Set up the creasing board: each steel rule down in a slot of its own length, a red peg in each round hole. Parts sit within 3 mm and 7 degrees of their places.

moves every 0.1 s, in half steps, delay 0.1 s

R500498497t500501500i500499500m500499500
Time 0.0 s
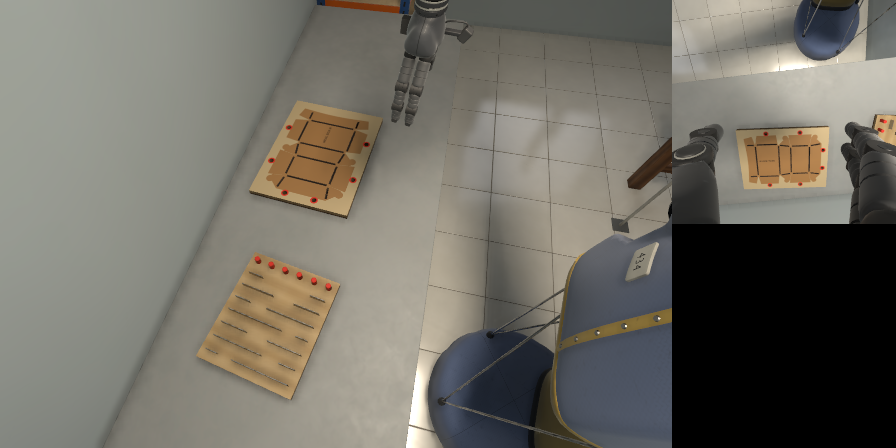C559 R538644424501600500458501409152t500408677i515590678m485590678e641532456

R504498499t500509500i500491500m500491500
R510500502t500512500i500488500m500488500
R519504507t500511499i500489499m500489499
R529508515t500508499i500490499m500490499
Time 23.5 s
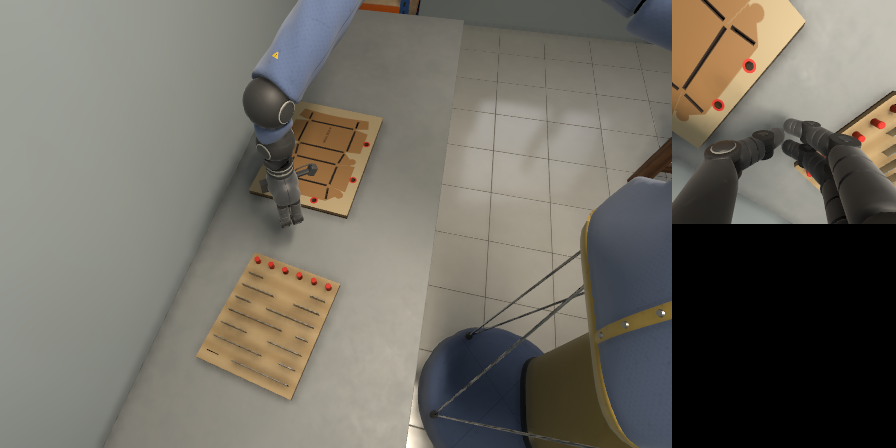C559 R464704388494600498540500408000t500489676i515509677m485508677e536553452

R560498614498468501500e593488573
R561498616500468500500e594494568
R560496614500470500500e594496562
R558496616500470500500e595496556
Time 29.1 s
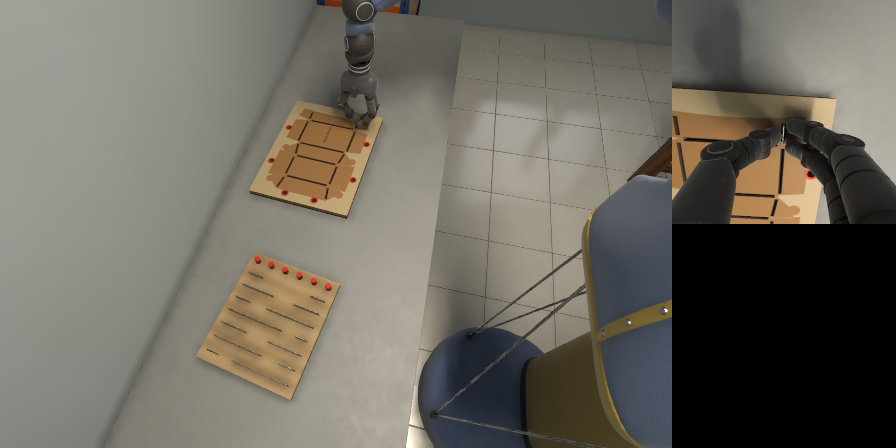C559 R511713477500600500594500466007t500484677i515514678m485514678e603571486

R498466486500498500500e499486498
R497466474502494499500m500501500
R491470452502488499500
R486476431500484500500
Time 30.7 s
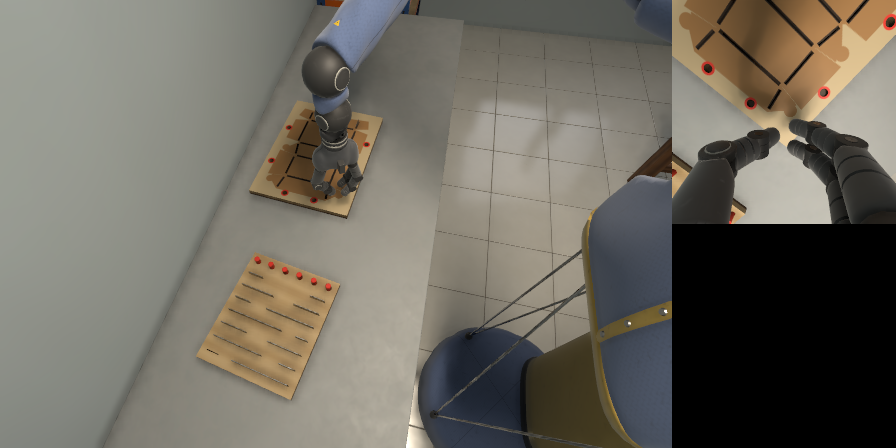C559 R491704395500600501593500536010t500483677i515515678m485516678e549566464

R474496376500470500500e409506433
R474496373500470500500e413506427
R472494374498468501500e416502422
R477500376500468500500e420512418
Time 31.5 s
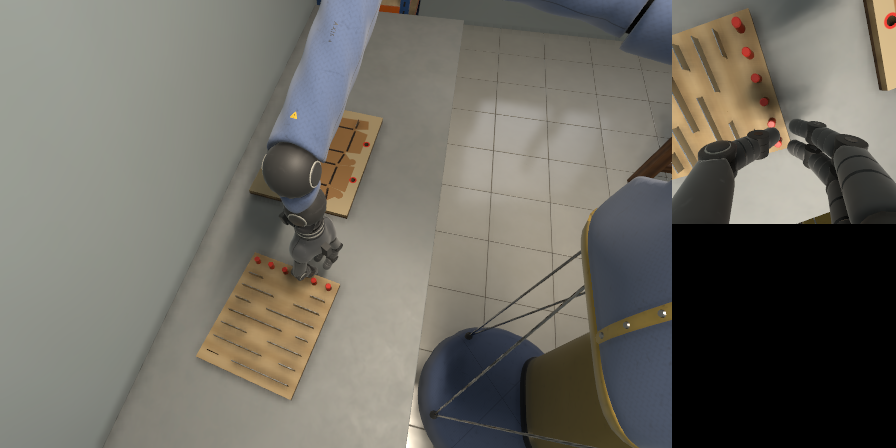C559 R478704340500600501565499576010t500483677i515515678m485516678e511567423

R476510384498470501500
R479514395500474500500
R483514415501480502500
R487514435500484503500
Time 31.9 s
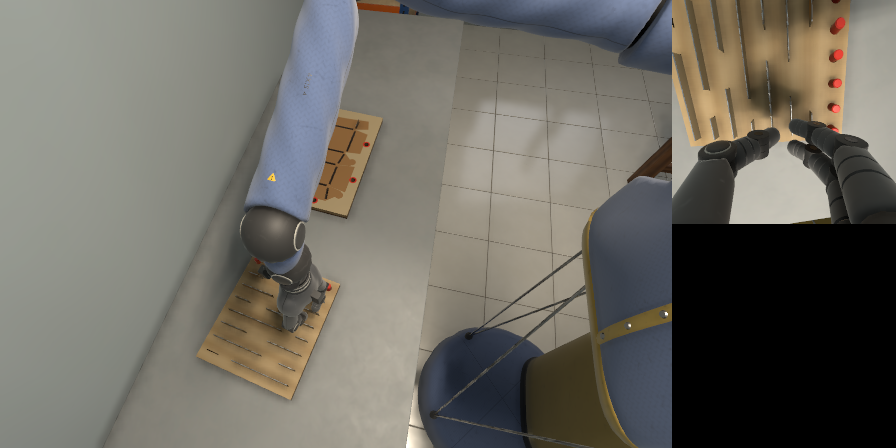C559 R472707315501600501547499588010t500483677i515515678m485516678e500570402

R492512457498490501500
R495508473498494501500
R498504486
R500500494
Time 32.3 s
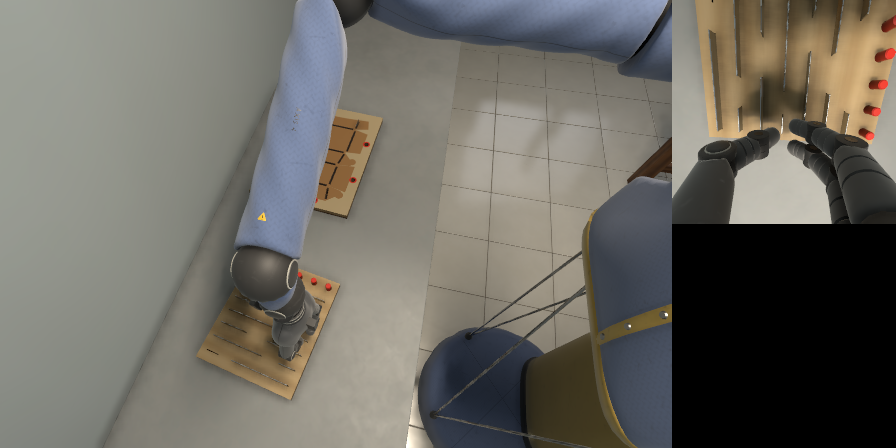C559 R470710307500600500541500591010t500483677i515515678m485516678e497573396

hold
hold
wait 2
R503500500
Re500496500
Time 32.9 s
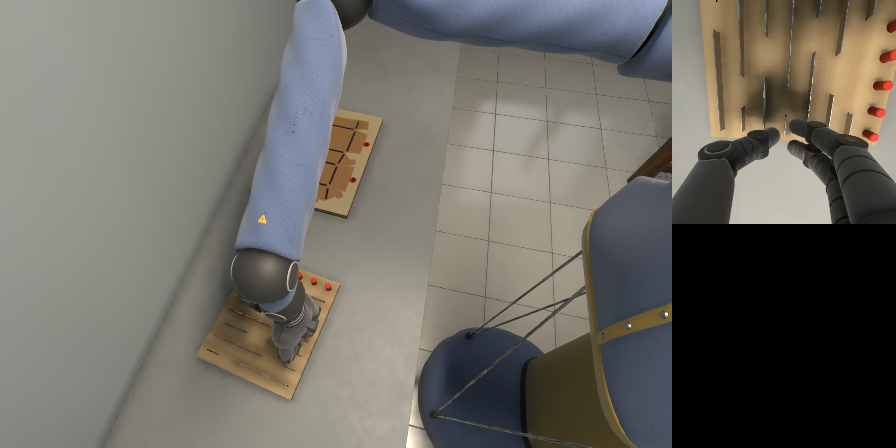C559 R470710307500600500541500591010t500483677i515515678m485516678e497573397

hold
hold
hold
R499502498
R496510501500498500500
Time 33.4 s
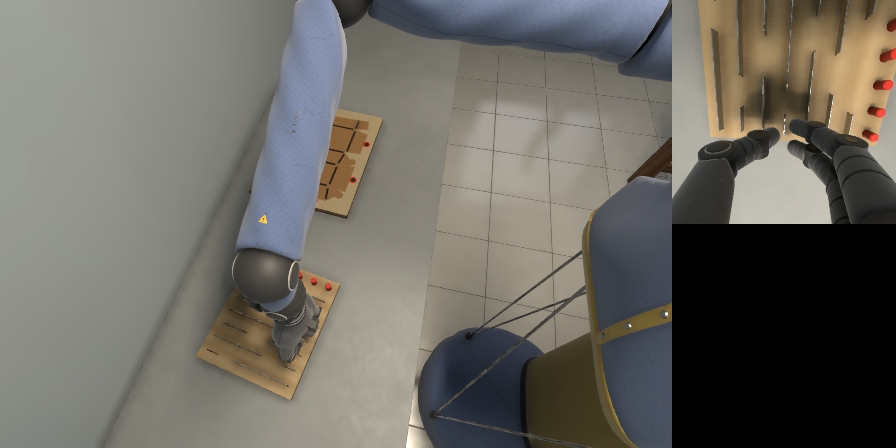C559 R470710307500600500541500591010t500483677i515515678m485516678e497572396

R498522501
R502528499
R503522497
R502512499
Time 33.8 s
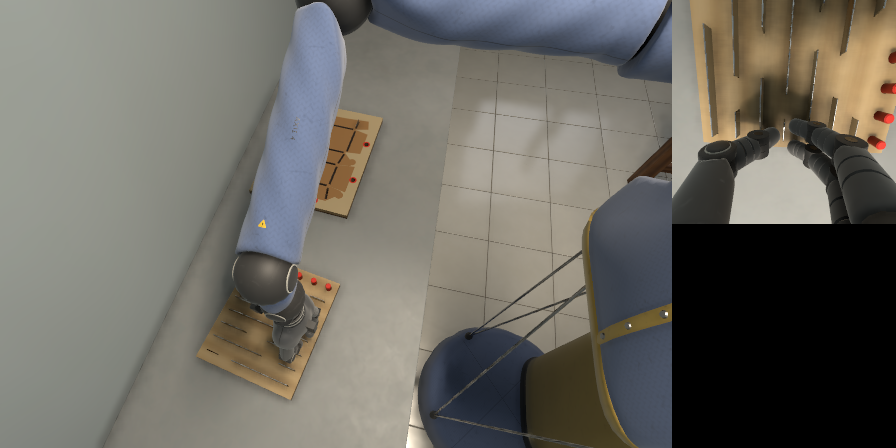C559 R470716307500600500540500592010t500483677i515515678m485516678e497576396

R502508499
R500504497
Rt500499500
hold
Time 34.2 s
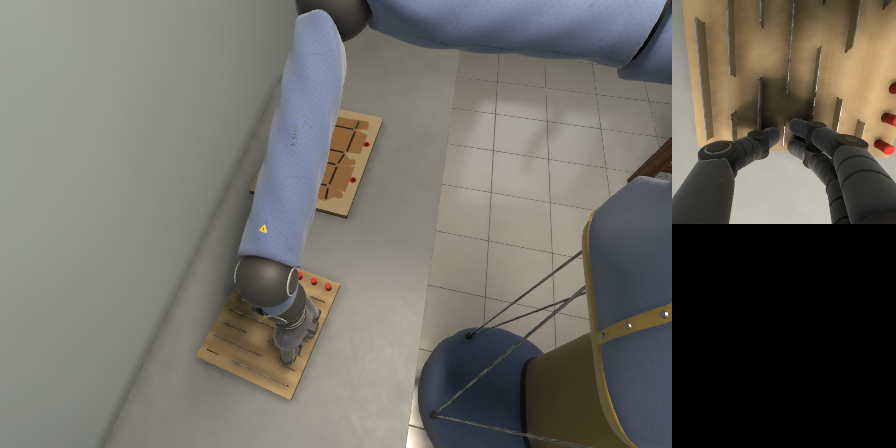C559 R470717307500600500540500592009t500484676i515515678m485516678e497577396

R502500499t500498500
hold
Rt500503500i500497500m500496500
Ri500496500
Rt500504500m500495500
Rt500505500i500496500m500495500
R502500499502500499500t500505500i500496500m500495500
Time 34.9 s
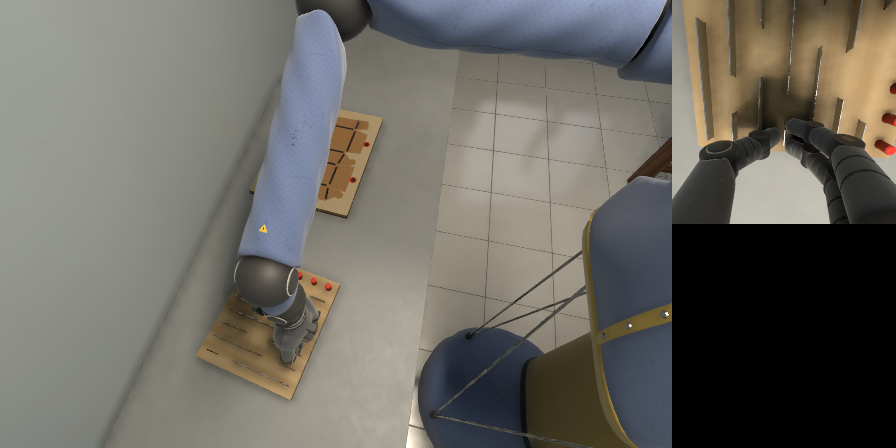C559 R470717307500600500540500592004t500486677i515512678m485511678e497577396

Rt500505500i500496500m500499500
Rt500502499i500499499m500498499
Rt500505497i500497498m500496498
Rt500508496i500494497m500492497
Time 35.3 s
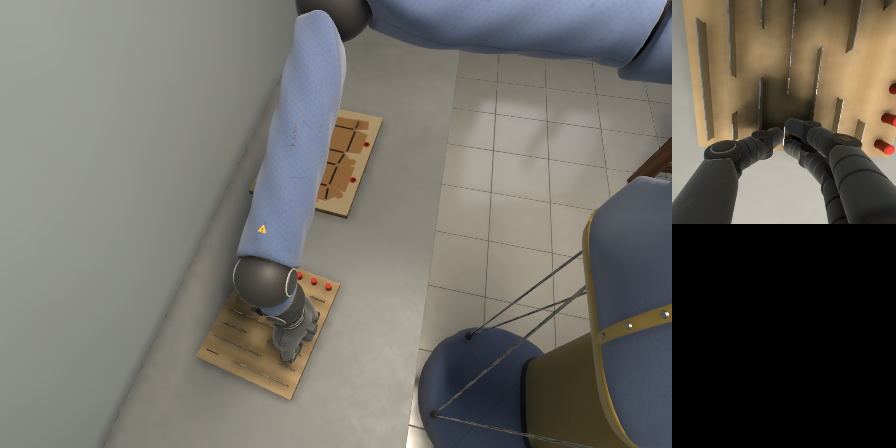C559 R470717307500600500540500592000t500488676i515510678m485510678e497577395

Rt500509496i500493497m500492497
hold
Ri500494498
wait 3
R503494497
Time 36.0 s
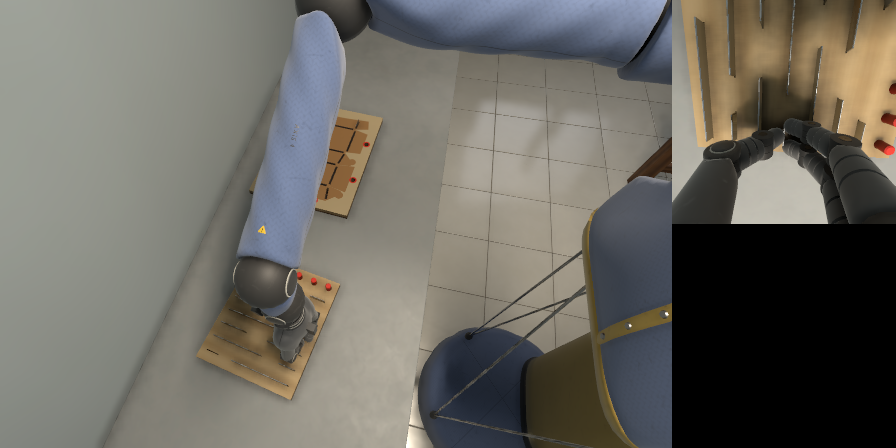C559 R470717307500600500540500592000t500489676i515509677m485509678e497577395

R503486497
R502476499
R501470502
R502466512500504500500
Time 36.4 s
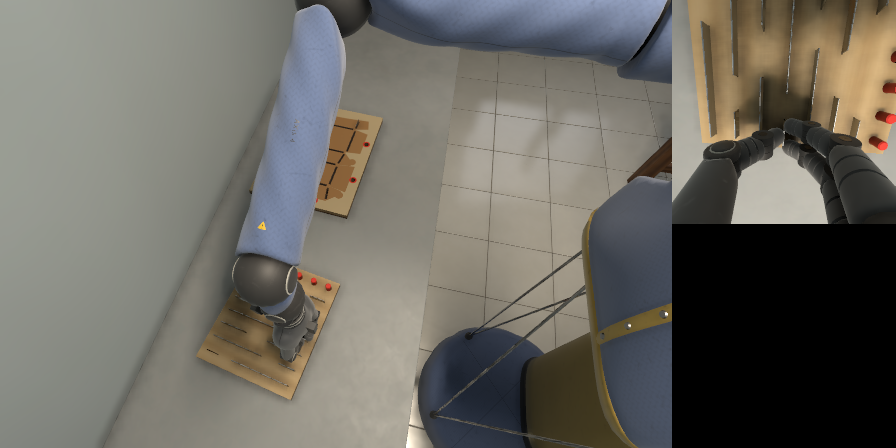C559 R470713307500600500540500592000t500489676i515509677m485509678e497574396

R502466524500506500500
R502470546500510500500
R501478570499518498500
R502484598499524498500
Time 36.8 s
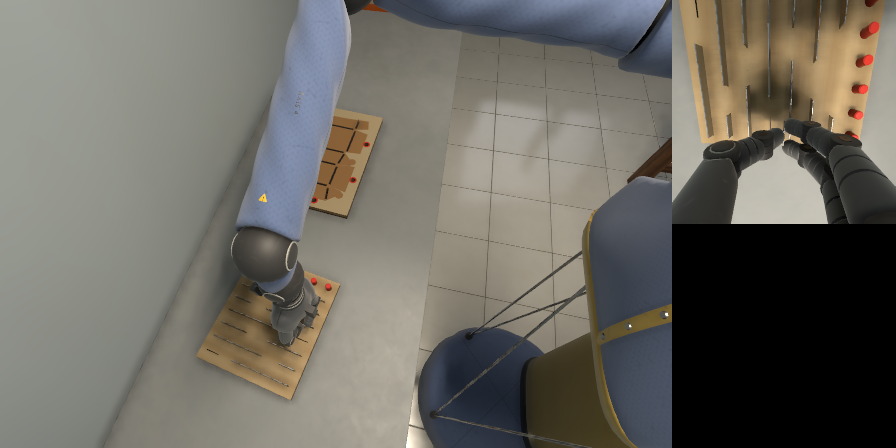C559 R470707318500600500548500588000t500489676i515509677m485509678e502570407

R502490621500528497500e551492601
R503494628499532496500e558490603
R503496628497532497500
R502498629499530498500
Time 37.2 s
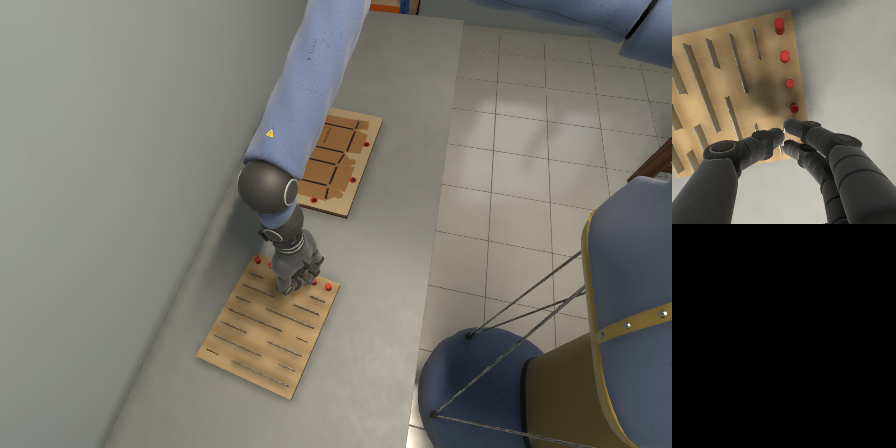C559 R471706346502600498567500574000t500489676i515509677m485509678e515568430

R503500631500532497500
R502498629500532497500
R502496629499530498500e574496579
R503496628499530498500e573496572
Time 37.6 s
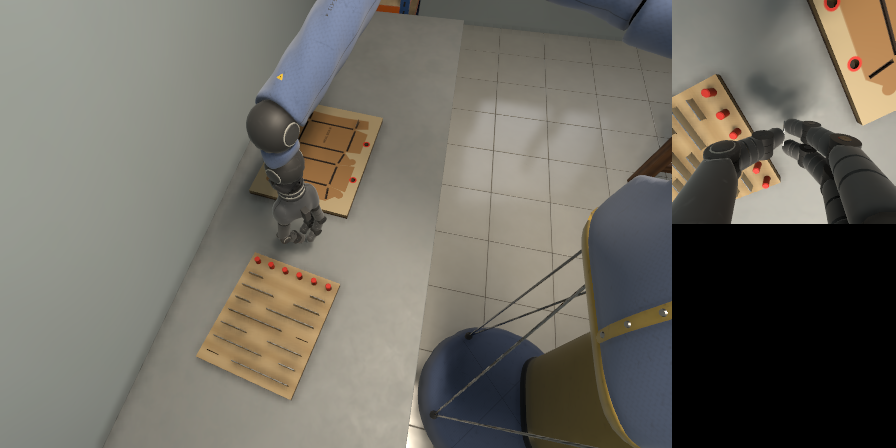C559 R471706376503600496583500556000t500489676i515509677m485509678e532568450

R502496629500532500500e573500564
R502496629500532500500e571500560
R502498629499532498500e569504554
R503498628499532498500e566508547
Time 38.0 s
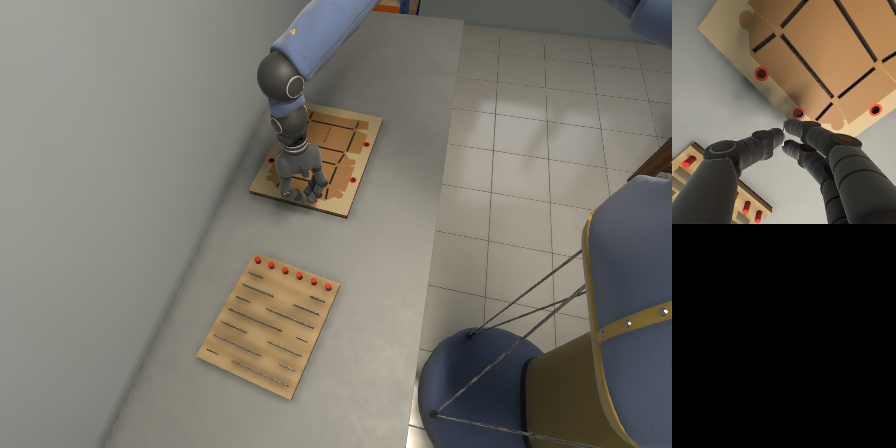C559 R472706406503600494594500534000t500489676i515509677m485509678e548568463

R503496631497530500500e566506544
R502496629498530501500e561508538
R503498628500532500500e550508531
R505498630500532500500e546510524
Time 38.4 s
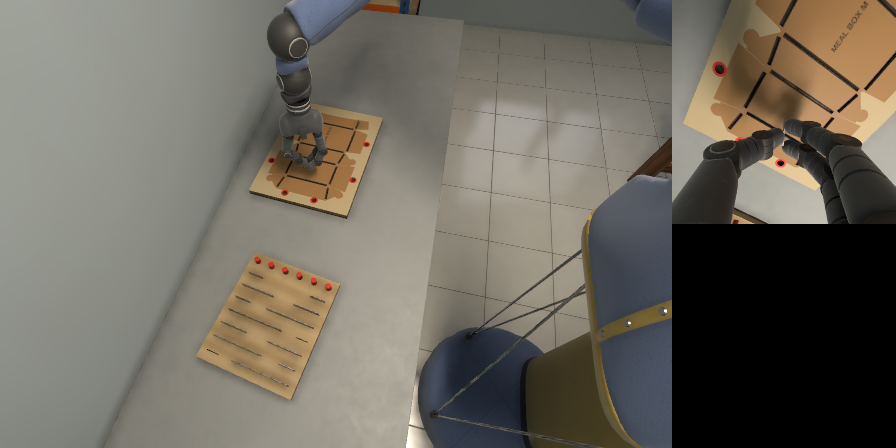C559 R472706435501600491600500510000t500489676i515509677m485509678e562569472

R502496629498532501500e542510522
R503498628498530501500e532512520
R502500629500530500500e520512512
R502504621500530500500e512518505
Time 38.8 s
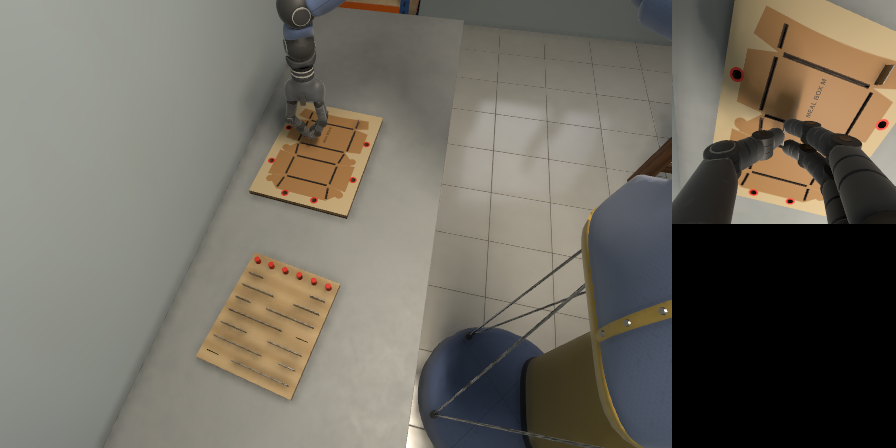C559 R473707465499599489599500486000t500489676i515509677m485509678e571570476

R502504608498526501500e507516502
R502504587500522503500
R503510563501516502500
R502506543503510500500
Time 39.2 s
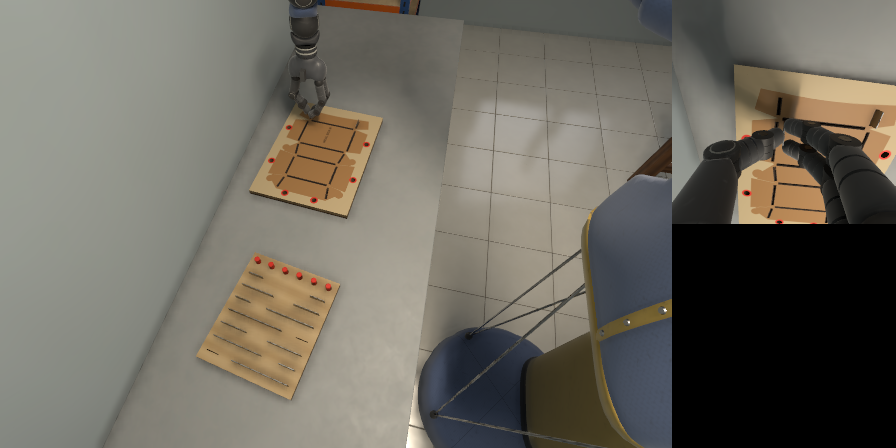C559 R474709486497599488595500469000t500489676i515509677m485509678e573573477

R501502526503506500500
R501498510501504502500
hold
hold
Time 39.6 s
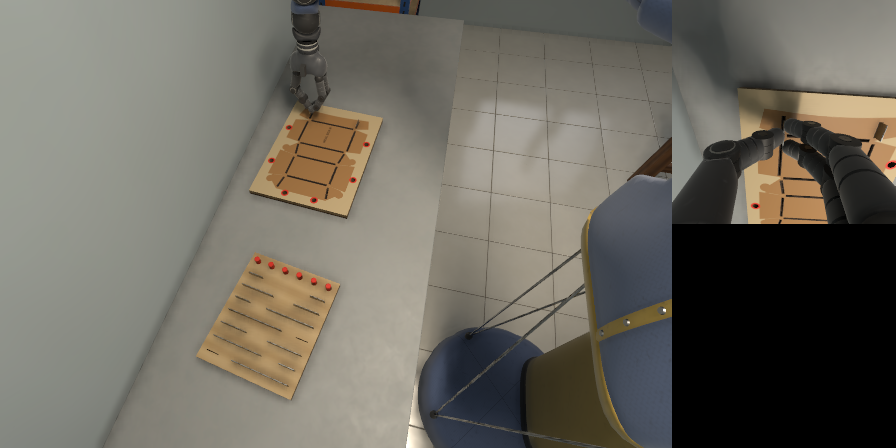C559 R474710490496599489594500466000t500489676i515509677m485509678e573574477

hold
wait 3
R502496496
hold
hold
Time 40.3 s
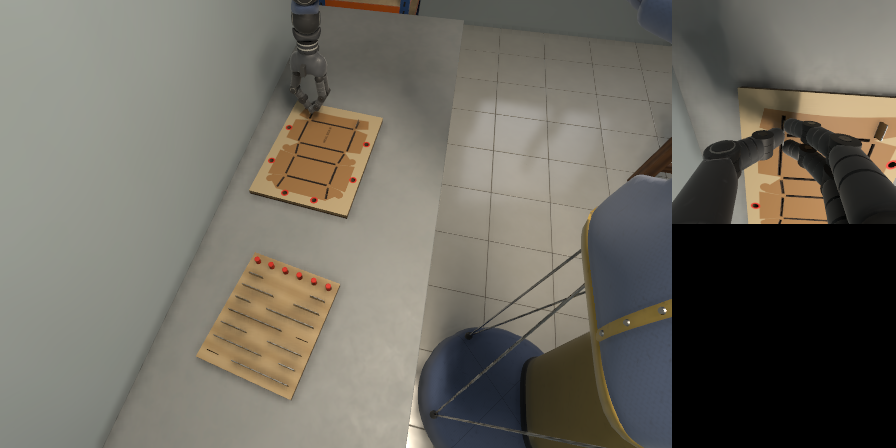C559 R473710489496599489594500466000t500489676i515509677m485509678e573574477

hold
R500506497
R499516496
R499516496
R500510497
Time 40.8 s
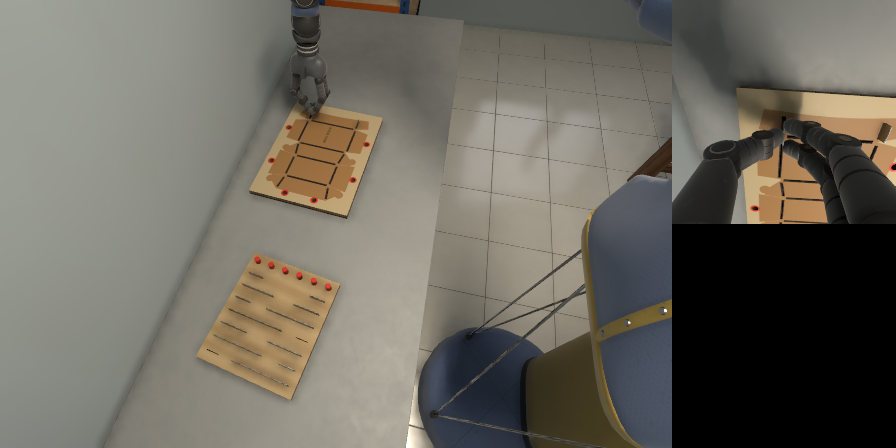C559 R473713489496599489594500466000t500489676i515509677m485509678e571575476

R502504499
R503500497
R502498499
hold
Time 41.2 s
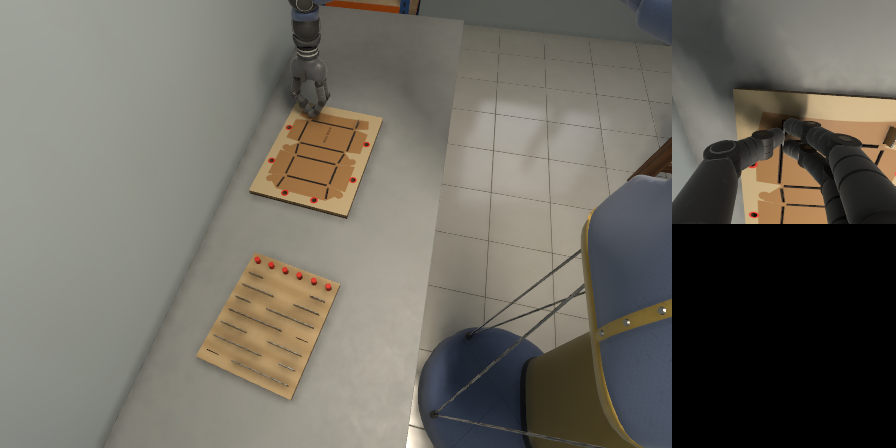C559 R473714489496599489594500466000t500489676i515509677m485509678e571576476

R502500496506500498500
R502502493512500495500
R498504491516500494500
R499504493515500496500
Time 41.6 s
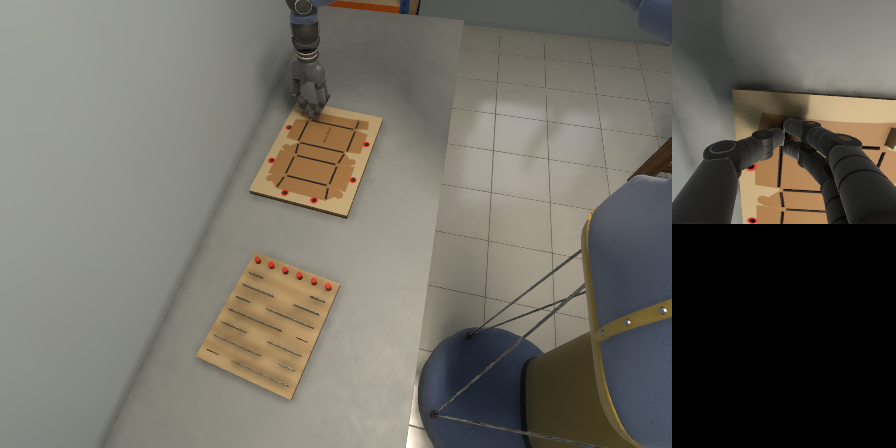C559 R473715489498600494594500466000t500489676i515509677m485509678e568576475

R500502494509500498500
hold
R503496497
hold
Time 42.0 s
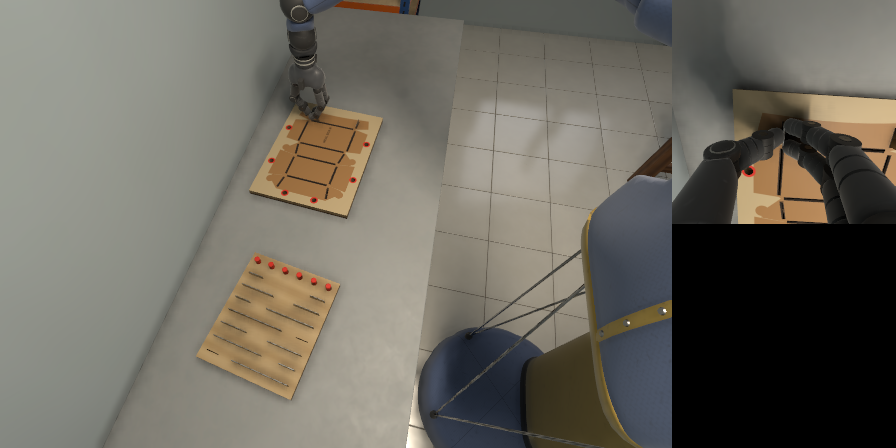C559 R473717489500600500594500466000t500489676i515509677m485509678e568576474

Rt500506498i500495498m500495498
Rt500502499i500498499m500498499
R500494497t500499500i500501500m500501500
R502492499t500498500i500502500m500502500
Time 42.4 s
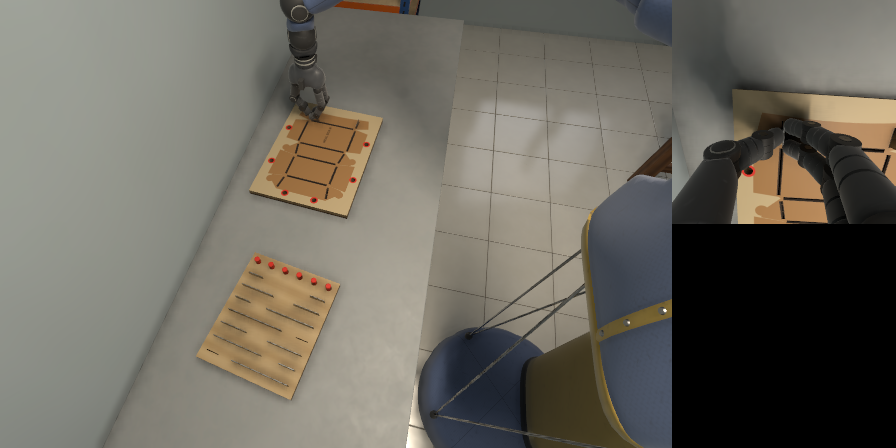C559 R473716489500600500594500466000t500488676i515510677m485509678e567575474

R503492497t500497500i500504500m500503500
R503488497t500496500i500504500m500504500
R500482497t500497500m500505500
R500474497t500498500i500502500
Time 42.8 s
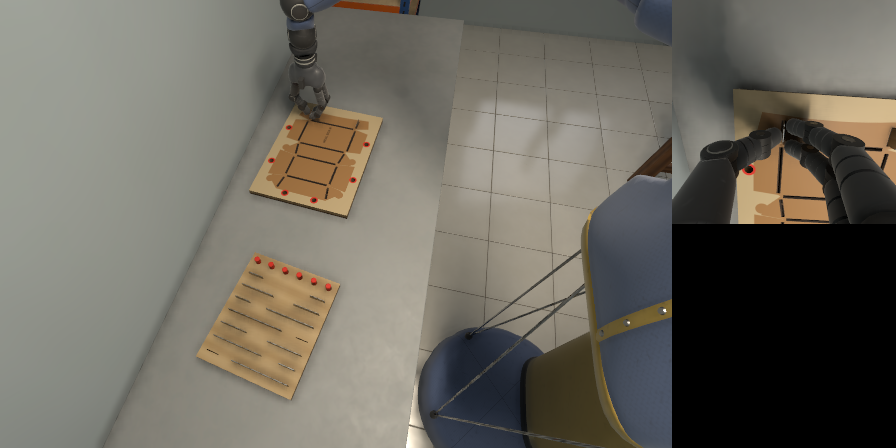C559 R473715489500600500594500466006t500485676i515513678m485513678e568574475

R502470496t500499500i500502500
R501466486502504499500t500499500
R498464473502508499500
R493468454500514500500
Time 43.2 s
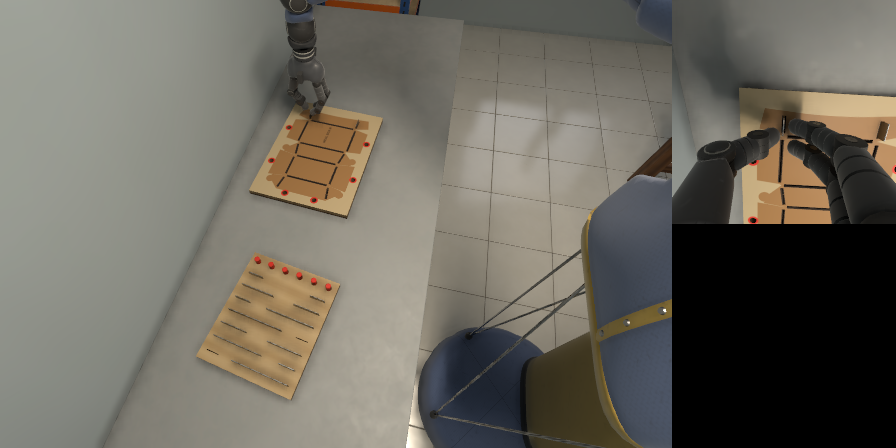C559 R472709487500600500593500464010t500483676i515515678m485516678e569571476

R487476432499522498500
R481484406499532498500e471502485
R476490384500538500500e462502483
R474492376500540500500
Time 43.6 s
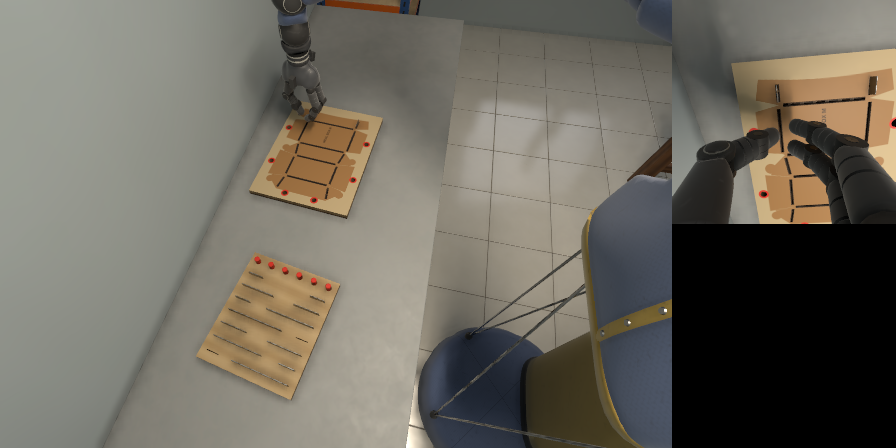C559 R469705470500600500584500446010t500483676i515516678m485516678e565571474

R472496374500540500500
R474498376499540498500
R475496377497540500500
R474498376498542501500e445520465
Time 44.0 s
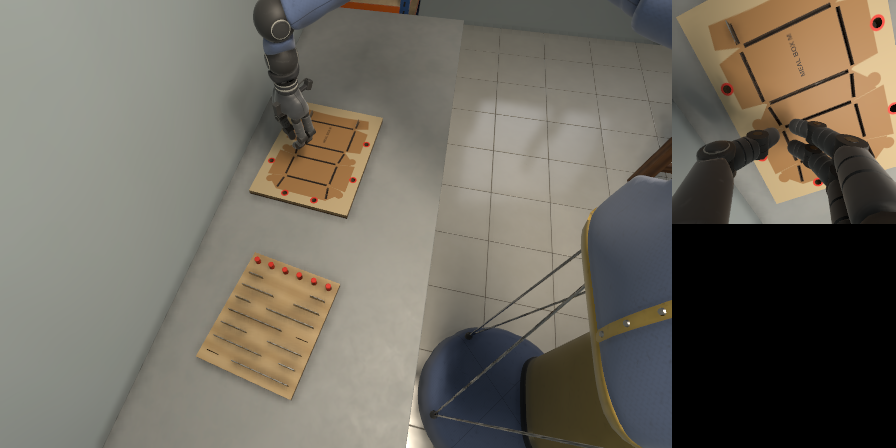C559 R462704442500600500564500423010t500483676i515516678m485516678e556575468

R474498376500542500500e440518459
R474496376500540500500e440520457
R475496377499540498500e439522452
R474496376497542500500e439520449
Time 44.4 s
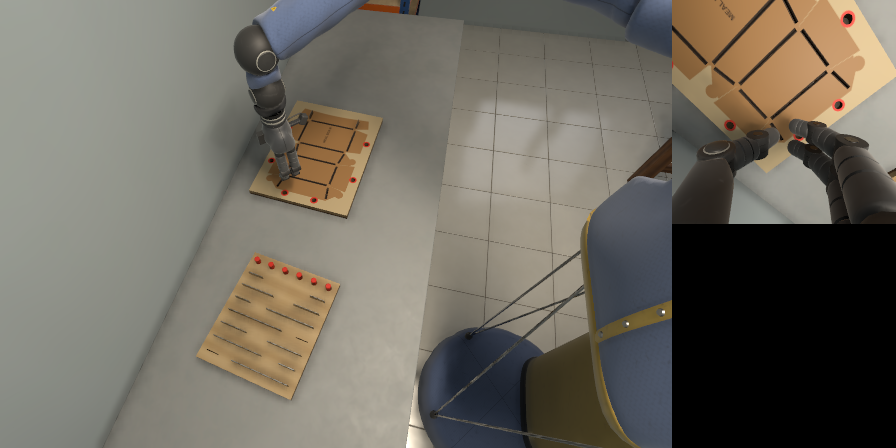C559 R456704415500600501536501407010t500483676i515516678m485516678e542578458

R474498376498542501500e439522447
R475498377500540500500
R474496376500540500500e433506433
R475500377500542500500e428496424
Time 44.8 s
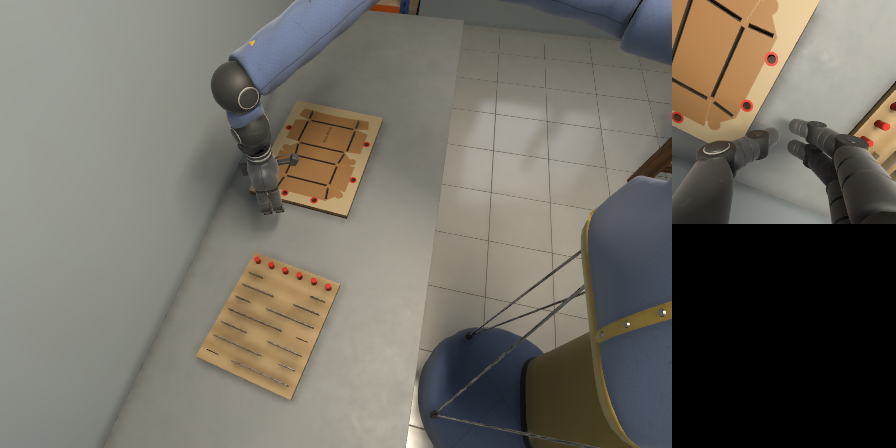C559 R449705388500600500505500400010t500483676i515516678m485516678e528581445

R475504377500540500500e437508425
R477510383498538501500e444526427
R478514396498534501500e453534432
R483516418500528500500e463532440
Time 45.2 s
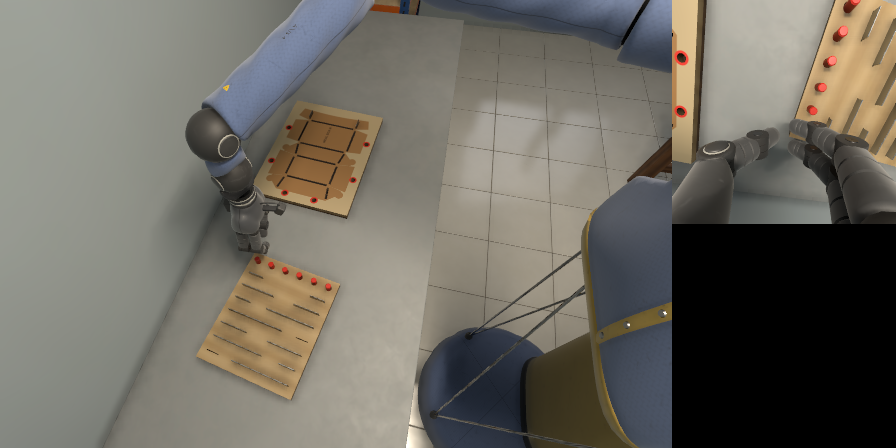C559 R443707361500600500475500403010t500483676i515516678m485516678e515584428

R488520437500522500500e472528451
R491516455498514501500
R494510471498508501500
R500504484
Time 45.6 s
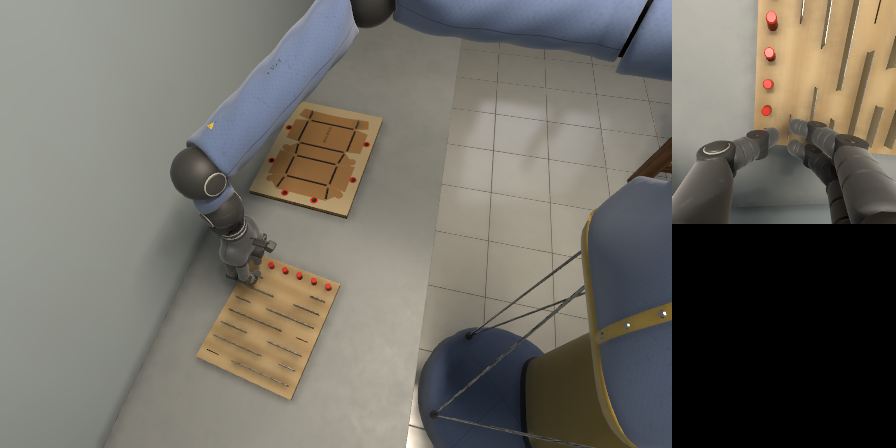C559 R440711349501600500461500408010t500483676i515516678m485516678e510588420

hold
R502498499501500502500
hold
R502496499500500500500
